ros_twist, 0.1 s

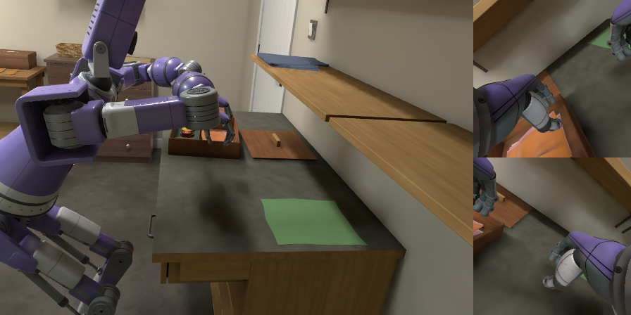R 474 121 136, 7 -1 -100, 100 -6 7, 35, tips 15 22 124, 21 72 125, 4 72 125, -13 73 122. L 487 310 138, 7 -1 -100, -100 7 -7, 36, tips 15 -21 124, 21 -72 125, 4 -72 125, -12 -73 122. Base. Camera 350 -1100 585, 14 91 -38, 99 -12 9

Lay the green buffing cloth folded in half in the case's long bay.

right_twist: {linear: {x: 0.000, y: 0.000, z: 0.000}, angular: {x: 0.00, y: 0.00, z: 0.00}}
right_gripper: {position: 0.036}
right_thumb: {thumb_x: 0.000, thumb_y: 0.000, thumb_z: 0.000}
right_index: {index_x: 0.000, index_y: 0.000, index_z: 0.000}
right_middle: {middle_x: 0.000, middle_y: 0.000, middle_z: 0.000}
right_ring: {ring_x: 0.000, ring_y: 0.000, ring_z: 0.000}
left_twist: {linear: {x: 0.000, y: 0.000, z: 0.000}, angular: {x: 0.00, y: 0.00, z: 0.00}}
left_gripper: {position: 0.036}
left_thumb: {thumb_x: 0.000, thumb_y: 0.000, thumb_z: 0.000}
left_index: {index_x: 0.000, index_y: 0.000, index_z: 0.000}
left_middle: {middle_x: 0.000, middle_y: 0.000, middle_z: 0.000}
left_ring: {ring_x: 0.000, ring_y: 0.000, ring_z: 0.000}
cmd_vel: {linear: {x: 0.004, y: -0.091}, angular: {z: 0.00}}
